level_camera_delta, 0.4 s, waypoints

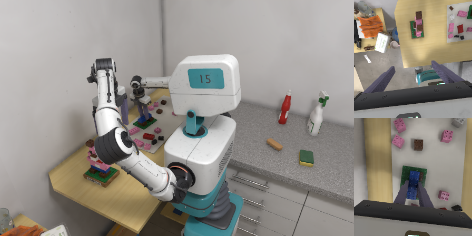R -208 952 1474, 10 99 13, 81 0 -59, 30. L -241 625 870, 0 100 1, 46 0 89, 128. Base. Camera 1004, 0 55 84, 100 0 0

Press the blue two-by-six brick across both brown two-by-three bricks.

R500500500499500500515 L498500504500500500500 B500500500
